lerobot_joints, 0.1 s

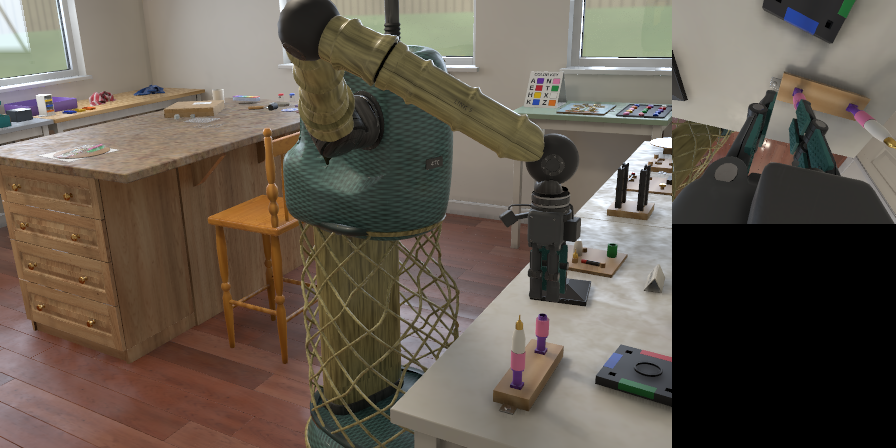R joints 132 37 31 100 -59 -58 19, 767 -294 140, 2 1 -100, 32 -95 0, 30. Torso joints 639. Base. Camera 1440 -1271 655, -76 57 -32, 62 79 -5
{"j1.pos": 132.4, "j2.pos": 37.4, "j3.pos": 31.2, "j4.pos": 100.4, "j5.pos": -58.9, "j6.pos": -58.3, "j7.pos": 18.6, "grip.pos": 26, "t1.pos": 639.0, "forward.pos": 0.0, "left.pos": 0.0, "turn_left.pos": 0.0}

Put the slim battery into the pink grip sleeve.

{"j1.pos": 133.1, "j2.pos": 37.5, "j3.pos": 34.1, "j4.pos": 104.6, "j5.pos": -62.2, "j6.pos": -57.0, "j7.pos": 8.9, "grip.pos": 26, "t1.pos": 638.9, "forward.pos": -0.2, "left.pos": 0.0, "turn_left.pos": 0.0}
